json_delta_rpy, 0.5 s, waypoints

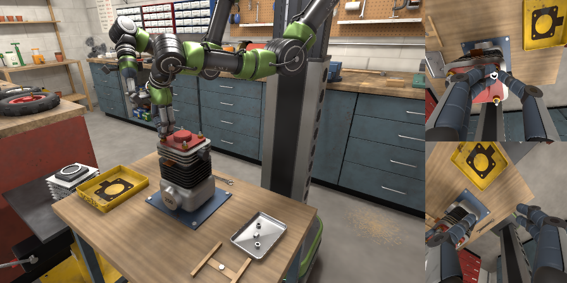R 535 -335 310, 0 0 -100, -59 -81 0, 70, tips 0 -45 145, 12 43 147, -12 43 146. L 585 -146 258, 5 0 -100, -23 -97 -1, 0, tips 0 10 145, 12 -9 146, -12 -7 146. Base. Camera 1027 395 549, -70 -56 -44, -61 79 -4

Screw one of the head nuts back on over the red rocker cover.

{"right": {"position": {"x": -0.3, "y": 0.2, "z": 0.1}, "thumb": {"thumb_x": 0.0, "thumb_y": -0.1, "thumb_z": 0.0}, "index": {"index_x": 0.0, "index_y": 0.4, "index_z": 0.0}, "middle": {"middle_x": 0.0, "middle_y": 0.4, "middle_z": 0.0}}, "left": {"position": {"x": -2.8, "y": 3.3, "z": 1.7}, "rotation": {"roll": -1.3, "pitch": -2.4, "yaw": -61.1}, "thumb": {"thumb_x": 0.0, "thumb_y": -12.8, "thumb_z": -5.5}, "index": {"index_x": 0.0, "index_y": 8.3, "index_z": -3.2}, "middle": {"middle_x": 0.0, "middle_y": 6.7, "middle_z": -3.3}}, "base": {"forward": 0.1, "left": -0.1, "turn_left": 0.0}}
